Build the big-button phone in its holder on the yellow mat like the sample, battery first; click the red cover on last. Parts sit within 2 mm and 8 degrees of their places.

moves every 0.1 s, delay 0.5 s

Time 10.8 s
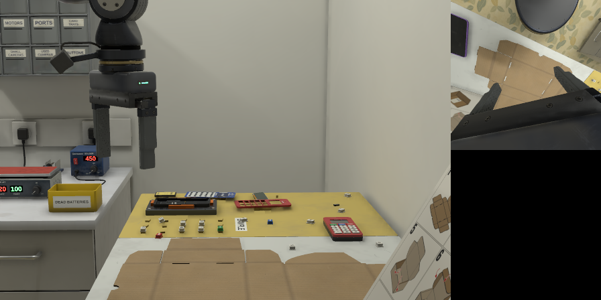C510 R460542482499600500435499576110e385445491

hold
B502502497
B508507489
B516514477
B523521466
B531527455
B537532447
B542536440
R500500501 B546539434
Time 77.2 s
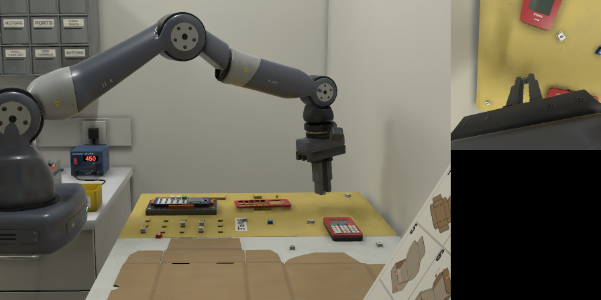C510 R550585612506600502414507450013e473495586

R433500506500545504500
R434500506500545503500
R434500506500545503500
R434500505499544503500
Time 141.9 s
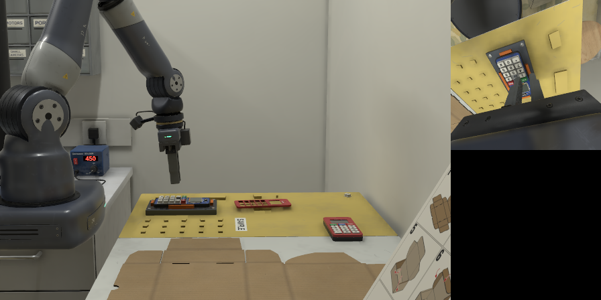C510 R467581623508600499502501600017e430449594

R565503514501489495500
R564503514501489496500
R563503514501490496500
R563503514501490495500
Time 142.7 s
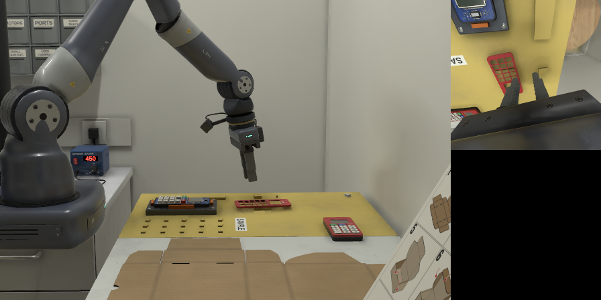C510 R516582635515599505476499597028e455465600

R558504514500490494500
R549506512500492495500
R535509508501494496500
R519513504
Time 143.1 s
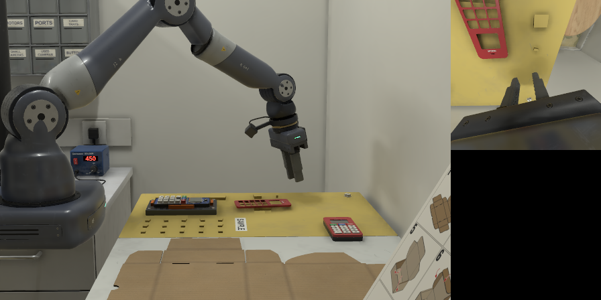C510 R544584641521597509462500592028e469480603

R507509502
R502503501500500499500
hold
hold
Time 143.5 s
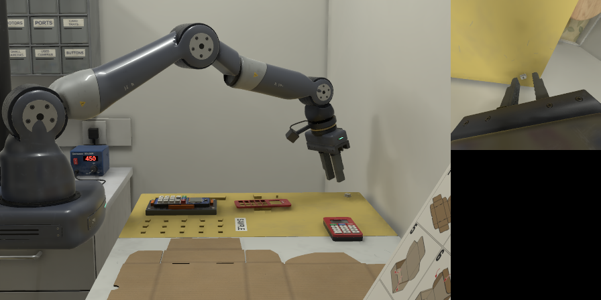C510 R569586647525596511449503586028e481504605

hold
hold
R499498499
R498498499
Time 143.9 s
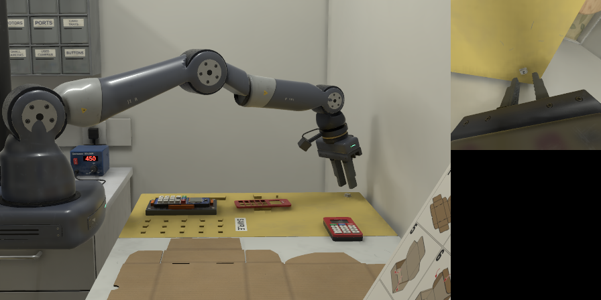C510 R574591648527595513447504585028e484514606

hold
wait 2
R500504498500499500493
R501509498
R501510498500499500500
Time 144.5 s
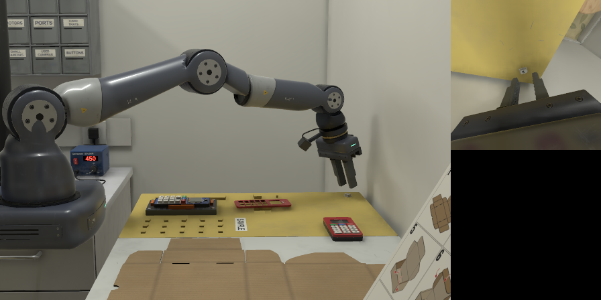C510 R574591648527595513447504585028e483513606

R500508498
R500505499500499499500
R500503499500500499489
R499501499500500500500
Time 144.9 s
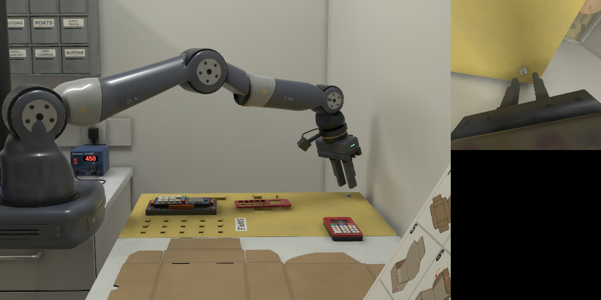C510 R574591648527595513446504584026e484514606

hold
R499500499
R499500499500500500496
hold
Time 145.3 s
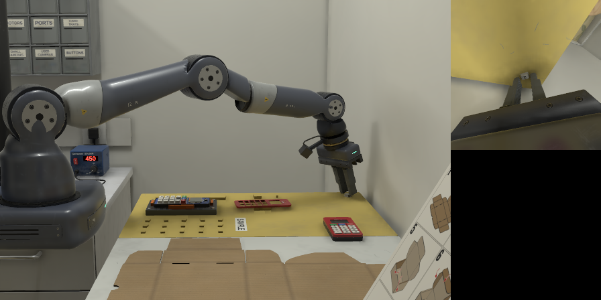C510 R575595648527595513445504584021e484517606

hold
R495486498500501500500
R489472496500502500500
R477470493500504500500
R465479489500506501500
R457486486501507501500
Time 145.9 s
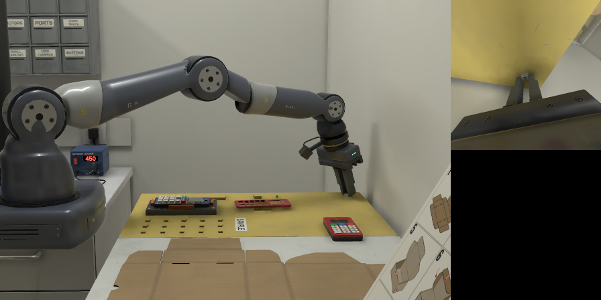C510 R575596648527595513445504584013e484517606

R450493483501508501500
R443498481500509501500
R441500481500509501500
R440501482501509501500
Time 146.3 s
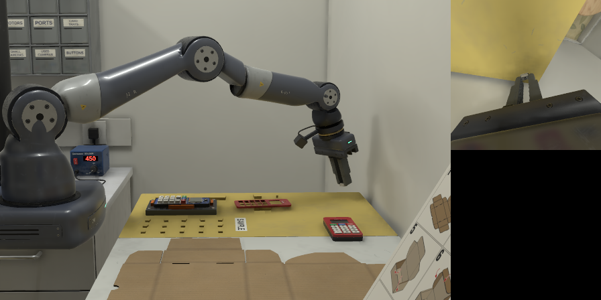C510 R570587646528595512448504585013e481503605

R440501481501509501500
R440500480500509501500
R441500481500509501500
R442501481501510501500
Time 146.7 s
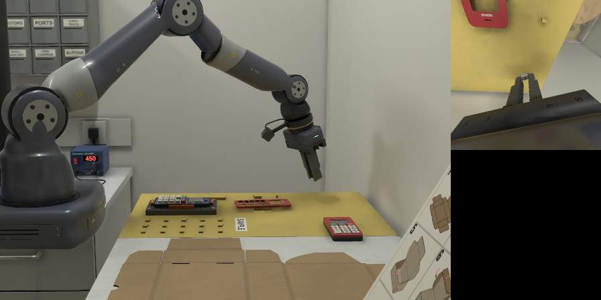C510 R549584640529595510459503591013e469480602

R442501482501510501500
R442500482501509501500
R441500481500509501500
R442501481500509501500
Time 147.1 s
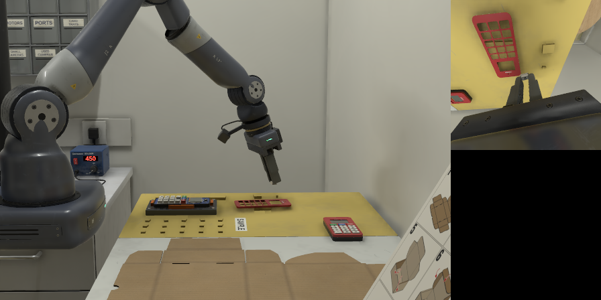C510 R524584632530595507472502596013e456465599

R447501483501509500500
R455502486501508500500
R467504489501506500500
R481505494
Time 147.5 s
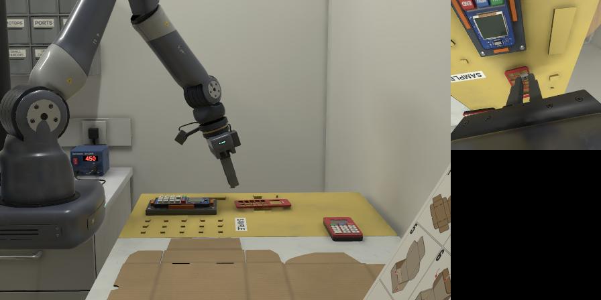C510 R499584625530595504486501599013e443456596

R491505496500501501500
R498504499
R500502499
hold
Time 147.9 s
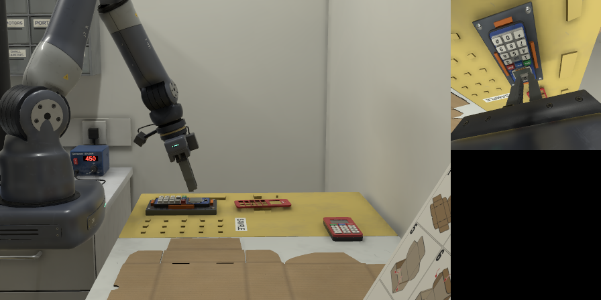C510 R475584617530595500498500600013e432450594

hold
hold
hold
hold
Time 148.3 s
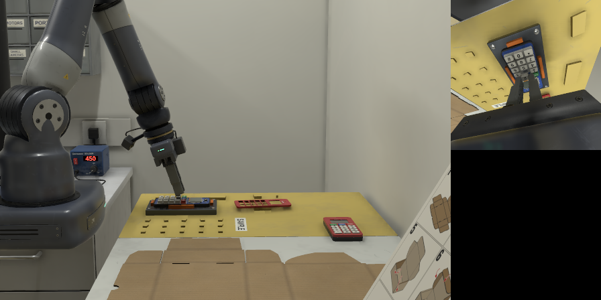C510 R470586616530595500501500600013e431450595

R501500500
hold
R500500499
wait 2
R498502500
R497504501
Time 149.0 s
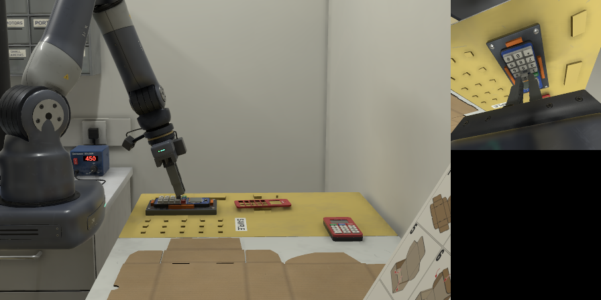C510 R471586616530595500501500600013e432450595

R498504501
R499503499
hold
R500500499
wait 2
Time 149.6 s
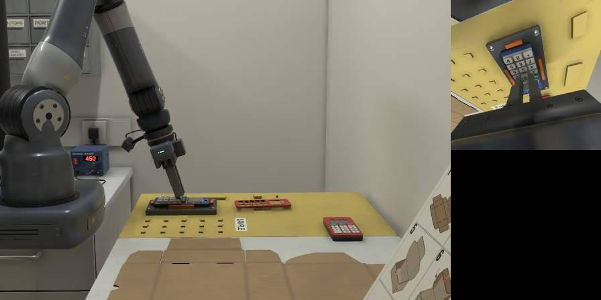C510 R470587616530595500501500600013e432451596

R500499499500499500510
R500499499500499500504
hold
R499496499
R499492499500501500523
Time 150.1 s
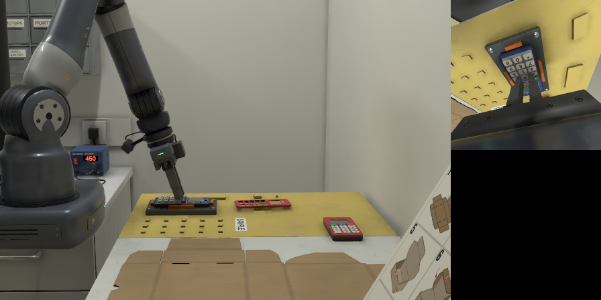C510 R470588616530595500501500600013e433451597

R500489498500501504500
R501488498500500509500
R501486499500500514540
R499482499500500519540
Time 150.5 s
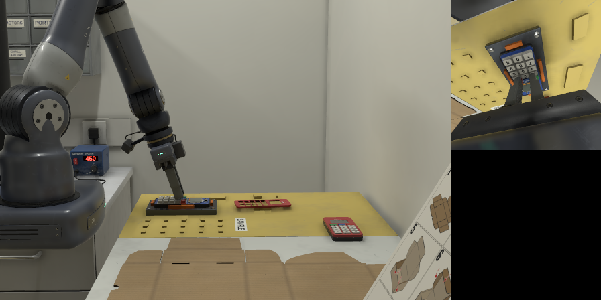C510 R470588616530595500500500600017e433451597

R498482500500499519533
R499489501501499511500
hold
R499500499500500501500
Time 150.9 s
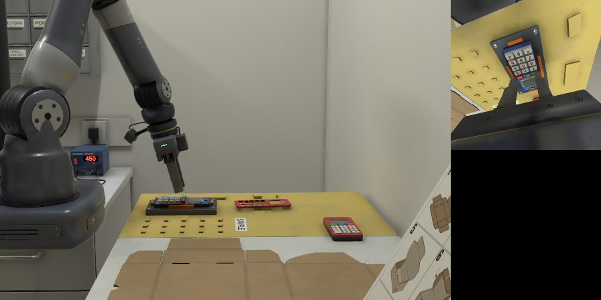C510 R470583616521598499501500600040e430449593

hold
R500500499
R506500500
R520501502500499499500
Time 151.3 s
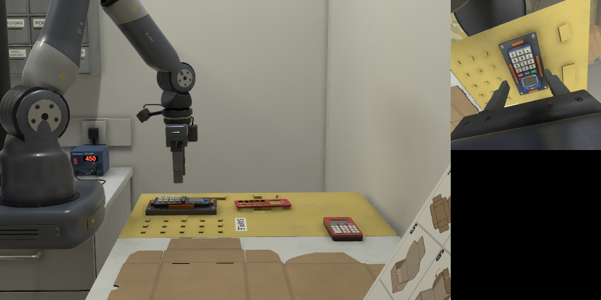C510 R470577616501600500500500600076e431448588

R536503503500498500500
R550506505500497500500
R560509506500496500500
R562512506500496500500
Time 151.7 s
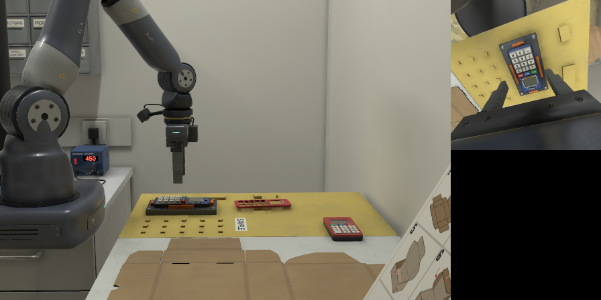C510 R470577616500600500501500600078e431448588

R560513506500496499500
R556513506500495499500
R547514505500496499500
R528516502500498499500
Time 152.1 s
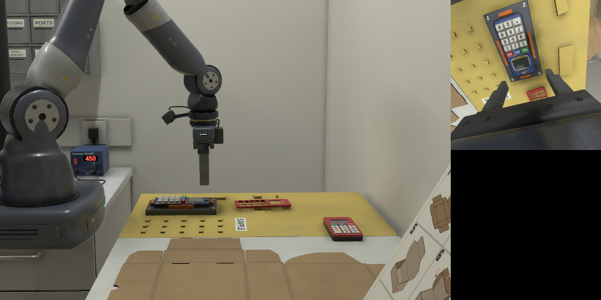C510 R488580618500600500497500600078e440452591

R514514501
R505507500
hold
hold
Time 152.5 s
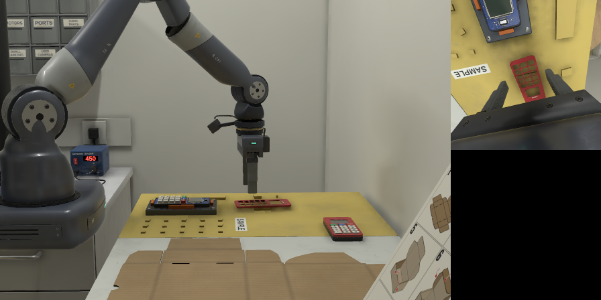C510 R513586621499600500490500600078e458465595

hold
hold
hold
R498499500
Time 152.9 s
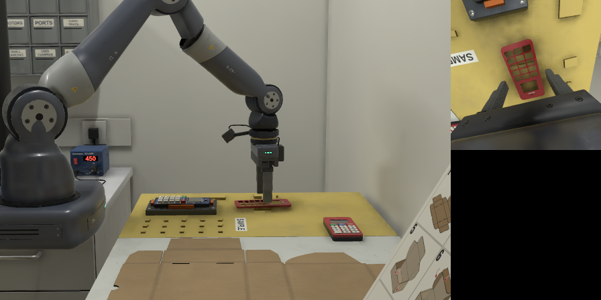C510 R519591622500600500489500599078e464472596

hold
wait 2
R498503499500500500489
R497507499500500501500
R498508499
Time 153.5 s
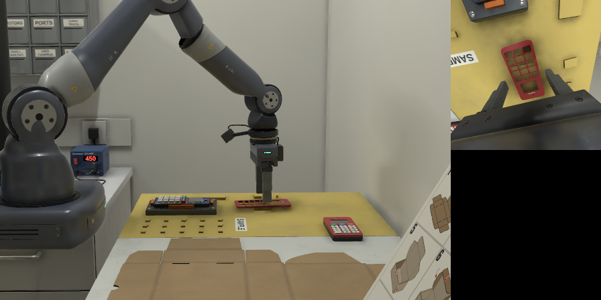C510 R519591622500600500489500599078e464471596

R499506500
R499503500
R499502499
R499501499
hold
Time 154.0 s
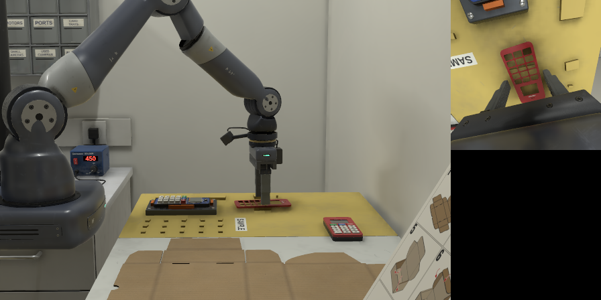C510 R518593622499600500489500599067e465472597

R499499499500500500488
R499499499
hold
hold
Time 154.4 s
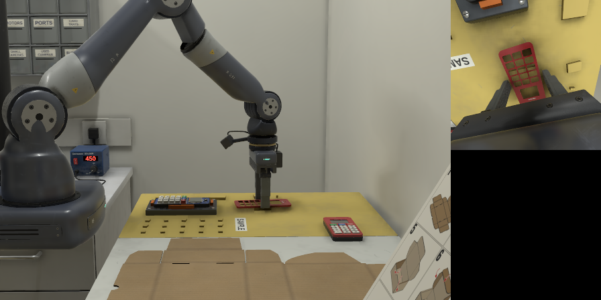C510 R518595622499600500489500599067e466473597

hold
R499499499500500500495
hold
hold
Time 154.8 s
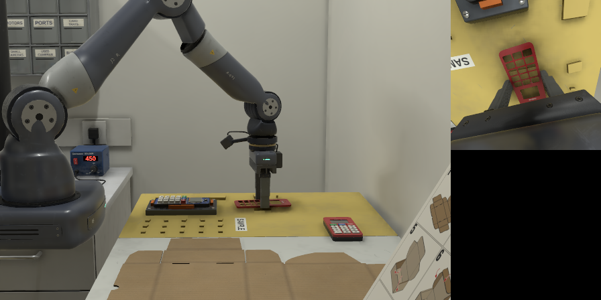C510 R518595622499600500489500599059e466474597

R493485499
R483473497500501500500
R463474495500502500500
R446485493500503500500
R437493492500504500500
R435498492500504501500
R439501492500504501500
R444502493500504501500
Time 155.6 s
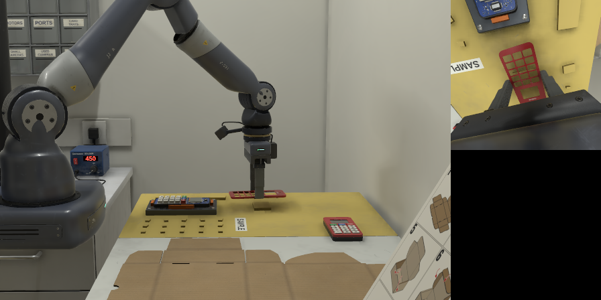C510 R513588621499600500490500600059e462469596

R457504494
R471505496500501501500
R486505498
R496504499
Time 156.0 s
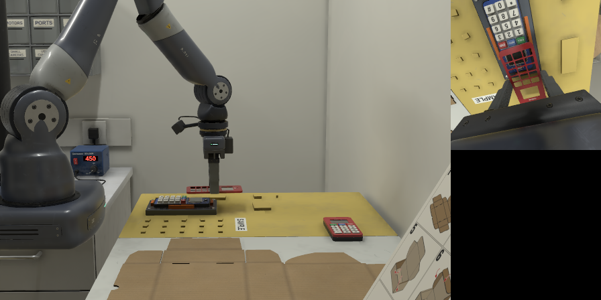C510 R486585618499600499496501600059e447457594

hold
hold
hold
hold
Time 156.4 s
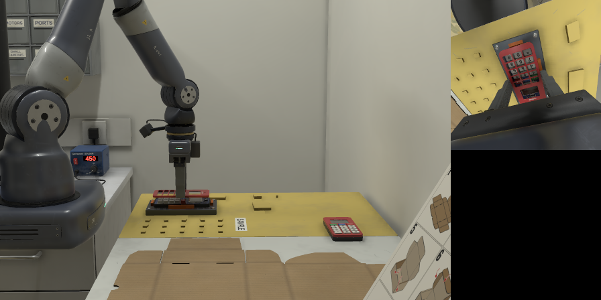C510 R470587616499600499499501600059e439453594

hold
hold
R501500499
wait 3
R502501499
R503502499501500499500
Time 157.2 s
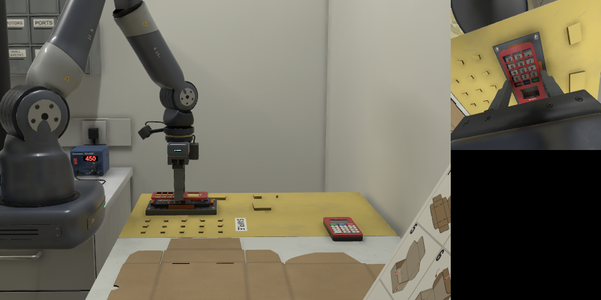C510 R470588616498600499499501600059e439453594

hold
R501500499
hold
hold
R499502500
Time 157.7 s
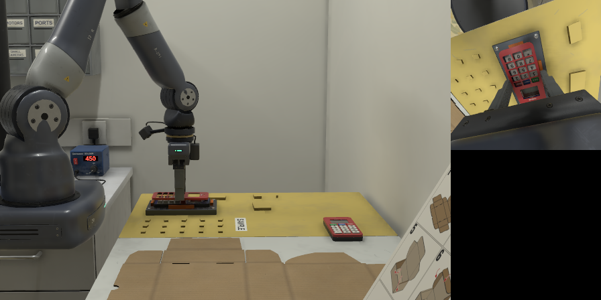C510 R470588616498600499499501600059e440453594

R499503500
R500503500
R500503499
hold
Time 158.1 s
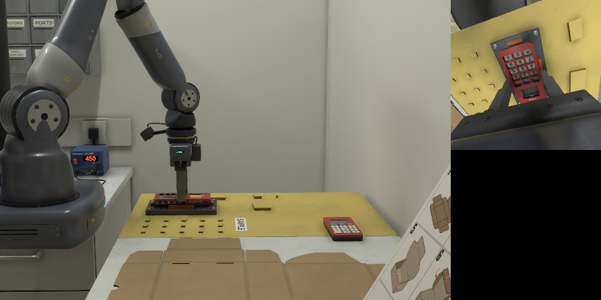C510 R471588616499600500499500600059e440454594

hold
R500503499
R500506499
R500508499
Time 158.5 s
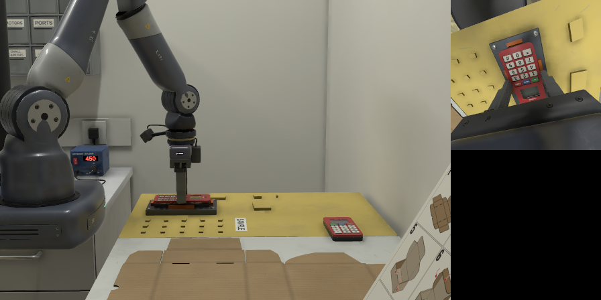C510 R471590616499600500499500600059e441454595

R500510499
R500510499
R500510499
hold
hold
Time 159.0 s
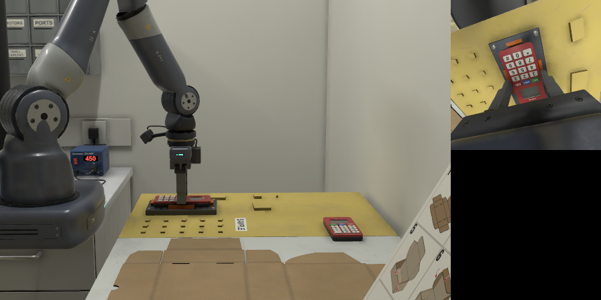C510 R471590616499600500499500600059e442455595

R500506499
R500502499
R500501499
R500499499499500500510
R500499499500500500507
hold
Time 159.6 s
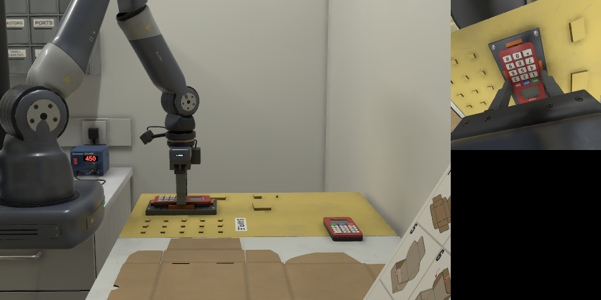C510 R471590616499600500499500600059e442455596

hold
hold
R499496499
R499492499500500500540
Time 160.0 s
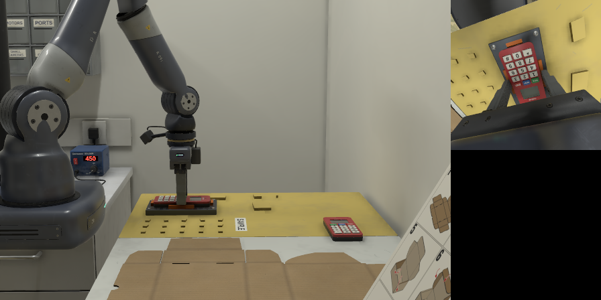C510 R471590616499600499499501600068e442455596

R500485499500500500540
R500479499500500500539
R499470499
R499464499
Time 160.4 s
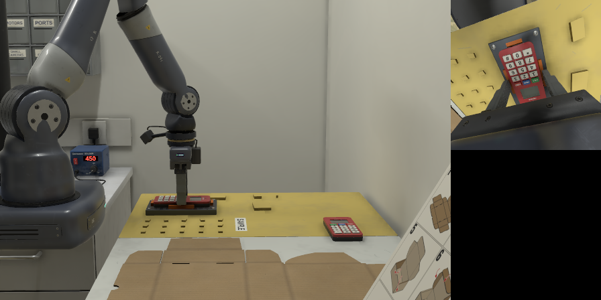C510 R471590616499600500499500600066e442455595

R499463499
R500467499
R500477499
R500485499
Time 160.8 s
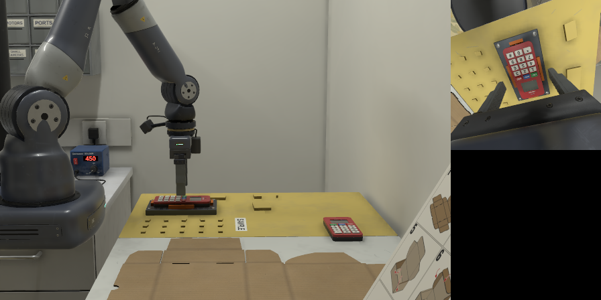C510 R471583616499600500499500600093e437451592

hold
hold
hold
hold
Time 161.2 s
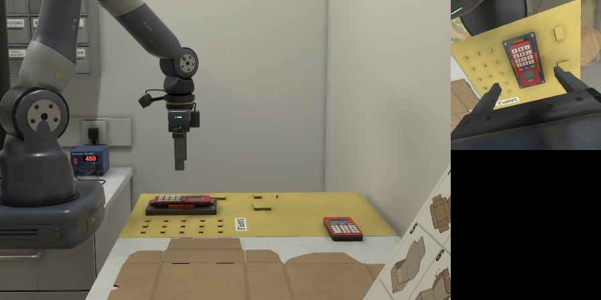C510 R471568616500600500499500600109e426446585

hold
hold
hold
hold
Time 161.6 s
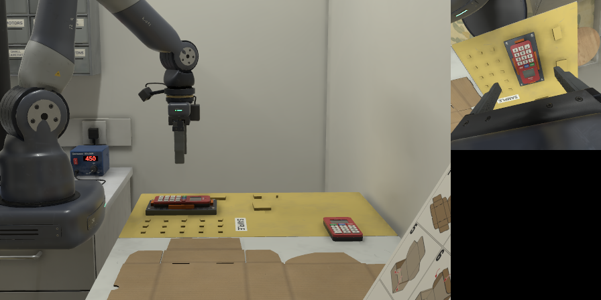C510 R471565616499600500499500600109e423445583

hold
hold
hold
hold
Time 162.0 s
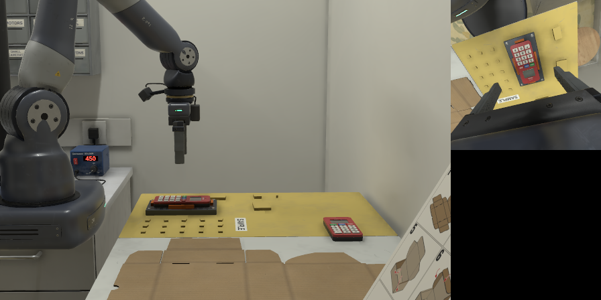C510 R471565616499600500499500600109e423445583

hold
hold
hold
hold
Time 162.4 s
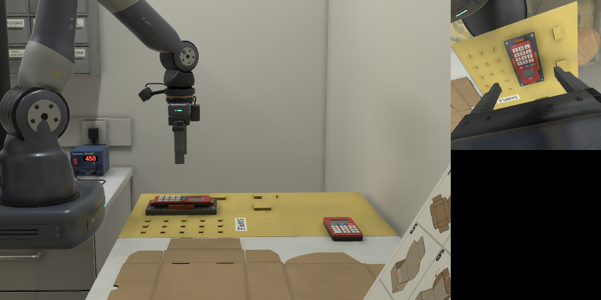C510 R471565616499600500499500600109e423445583

done
